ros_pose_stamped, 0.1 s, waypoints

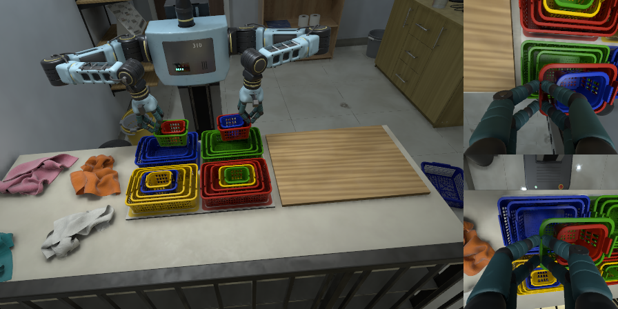R 360 -149 182, 0 9 -100, 1 100 9, 0, tips 19 -6 130, 19 7 130, -19 7 130, -19 -7 130. L 355 210 182, 0 -7 -100, 4 -100 7, 0, tips 19 6 130, 19 -7 131, -19 -8 130, -19 6 130. Base. Camera 1191 114 806, -72 2 -70, 7 100 -5
right_pose: {position: {x: 0.3604, y: -0.1494, z: 0.1823}, orientation: {x: -0.007, y: -0.999, z: -0.046, w: 0.002}}
right_gripper: {position: 0.0000}
right_thumb: {thumb_x: 0.0188, thumb_y: -0.0062, thumb_z: 0.1297}
right_index: {index_x: 0.0186, index_y: 0.0073, index_z: 0.1304}
right_middle: {middle_x: -0.0186, middle_y: 0.0065, middle_z: 0.1304}
right_ring: {ring_x: -0.0186, ring_y: -0.0070, ring_z: 0.1298}
left_pose: {position: {x: 0.3547, y: 0.2096, z: 0.1825}, orientation: {x: 0.999, y: 0.018, z: 0.001, w: 0.035}}
left_gripper: {position: 0.0000}
left_thumb: {thumb_x: 0.0186, thumb_y: 0.0063, thumb_z: 0.1301}
left_index: {index_x: 0.0186, index_y: -0.0073, index_z: 0.1308}
left_middle: {middle_x: -0.0186, middle_y: -0.0076, middle_z: 0.1302}
left_ring: {ring_x: -0.0186, ring_y: 0.0061, ring_z: 0.1304}
base: {forward: 0.0000, left: 0.0000, turn_left: 0.000}

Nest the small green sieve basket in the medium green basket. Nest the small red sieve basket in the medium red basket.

right_pose: {position: {x: 0.3606, y: -0.0854, z: 0.1868}, orientation: {x: -0.004, y: -1.000, z: -0.029, w: -0.002}}
right_thumb: {thumb_x: 0.0187, thumb_y: 0.0149, thumb_z: 0.1173}
right_index: {index_x: 0.0186, index_y: -0.0243, index_z: 0.1077}
right_middle: {middle_x: -0.0186, middle_y: -0.0252, middle_z: 0.1073}
right_ring: {ring_x: -0.0186, ring_y: 0.0241, ring_z: 0.1079}
left_pose: {position: {x: 0.3578, y: 0.2749, z: 0.1869}, orientation: {x: 0.999, y: 0.020, z: 0.004, w: 0.029}}
left_gripper: {position: 0.0003}
left_thumb: {thumb_x: 0.0186, thumb_y: -0.0151, thumb_z: 0.1173}
left_index: {index_x: 0.0186, index_y: 0.0261, index_z: 0.1067}
left_middle: {middle_x: -0.0186, middle_y: 0.0239, middle_z: 0.1081}
left_ring: {ring_x: -0.0186, ring_y: -0.0259, ring_z: 0.1075}
base: {forward: 0.0003, left: 0.0007, turn_left: 0.000}
